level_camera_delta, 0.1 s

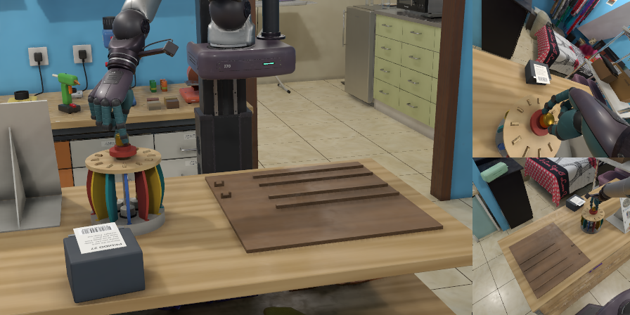R -247 369 1323, 0 100 0, -29 0 -96, 2, tips 3 34 124, 30 58 125, 7 45 70, -10 41 62, -21 40 56. Base. Camera 561, -1 30 95, 100 3 0

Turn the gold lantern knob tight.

R500500500500500500498t514510498i491486494m500500499r500500500l500500500
